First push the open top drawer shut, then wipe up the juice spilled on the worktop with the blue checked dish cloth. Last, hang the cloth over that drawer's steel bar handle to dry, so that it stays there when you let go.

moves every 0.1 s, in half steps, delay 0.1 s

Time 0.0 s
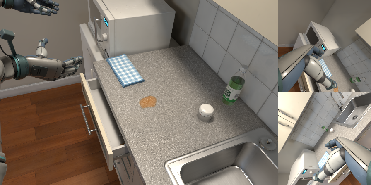C544 R447603398514513598590540482093t515490622i521603619m504605623r487605619l472601598e435617278 L419605470594531488496474404093t515510622i521397619m504395623r487394619l472398598e301626476

hold
Re506506503
Re514516509
Re518522513
Re520524517
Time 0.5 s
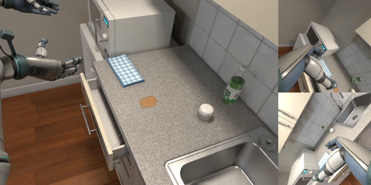C544 R447603398514513598590540482093t515490622i521603619m504605623r487605619l472601598e436618279 L419605470594531488496474404093t515510622i521397619m504395623r487394619l472398598e301626476

Re521524518
Re520524517
R498500501e521526518
Re520526521
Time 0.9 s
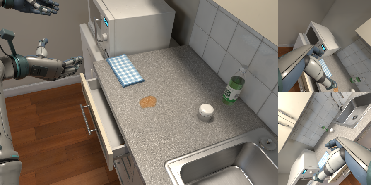C544 R447603398514513598590540482093t515490622i521603619m504605623r487605619l472601598e441624283 L419605470594531488496474404093t515510622i521397619m504395623r487394619l472398598e301626476

Re521530523
Re520530526
Re520532530
R500498500e519532528
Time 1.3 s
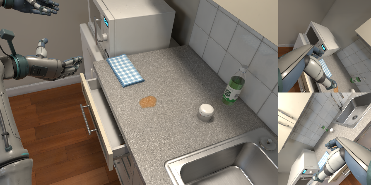C544 R447603398514513598590540481093t515490622i521603619m504605623r487605619l472601598e445630288 L419605470594531488496474404093t515510622i521397619m504395623r487394619l472398598e301626476

Re519534533
R501502502e517532532
R503510505497502499500e510518524 L505506502
R506518511491504496500e507504519 L513514504501498502500
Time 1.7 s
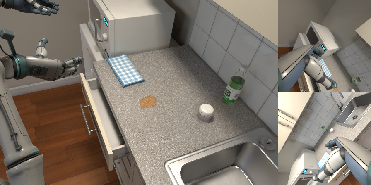C544 R447604398514514598590540481093t515490622i521603619m504605623r487605619l472601598e449637295 L419605470594531488496474404093t515510622i521397619m504395623r487394619l472398598e301626476

R508534520481506494500e508492520 L526524507505496504500
R514550527474508493500 L537536510507494505500
R518562534471510492500 L549548515508492507500
R518570534469510489500 L554552517509490509500
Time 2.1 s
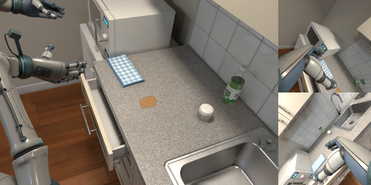C544 R449612403520528594590532471093t515490622i521603619m504605623r487605619l472602598e450636300 L425611472594534492500477403093t515510622i521397619m504395623r487394619l472398598e304624477

R515578533468510487500 L558556517509490509500
R513582529468510485500 L558556515509490509500
R511586526468508483500e506488537 L558556517509490509500
R511592521470508482500e506494537 L558556517509490509500
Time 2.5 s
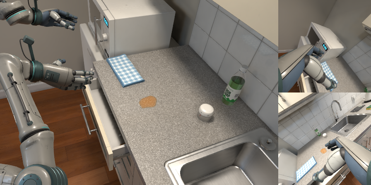C544 R453631410531546583590514459093t515490622i521603619m504605623r487605619l472602598e452630306 L438624476591541502509485402093t515510622i521397619m504395623r487394619l472398598e315617478

R510598515473506478500e504496534 L558556515512490510500
R507600510475502477500e502498530 L558556515512490510500
R502602504476500476500e505504527 L558556515509490509500
R499604498477498474500e503508532 L558556517509492509500
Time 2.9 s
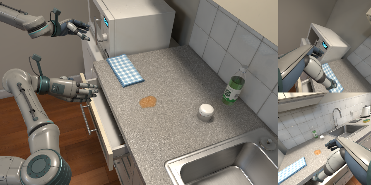C544 R455652412542556572589490455093t515490622i521603619m504605623r487605619l472602598e453630314 L451636480587547512517493402093t515510622i521397619m504395623r487394619l472398598e330612477

R495606494479494473500 L558558517509492509500
R492606489482492473500 L558558517509490509500
R488604481483490475500e503510532 L558556515509490509500
R485604476483488475500e501514540 L558556515511490508500
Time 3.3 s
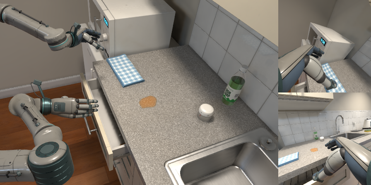C544 R454675410551556565586465463093t515490622i521603619m504605623r487605619l472602598e453631321 L463649484583552521524501403093t515510622i521397619m504395623r487394619l472398598e346611474

R485600472484488474500e497514551 L556556516509490509500
R483600468483488475500e495518559 L558558517509490509500
R483598468483488475500e491518573 L557556518509492509500
R484596465483488475500e482524586 L553554515509492509500
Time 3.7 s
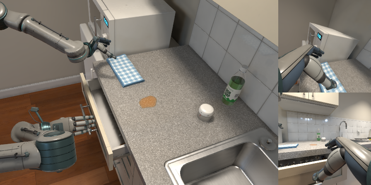C544 R451697404556554563580445476093t515490622i521603619m504605623r487605619l472602598e453634332 L476662488578555530530510405093t515510622i521397619m504395623r487394619l472398598e364615468

R484586465484488479500e479526581 L543546514507494505500
R484574470485488481500 L535538511506496503500
R482574471485488481500e511606443 L531538511505496504500
R485582467484488479500e522642369 L532544510504496503500
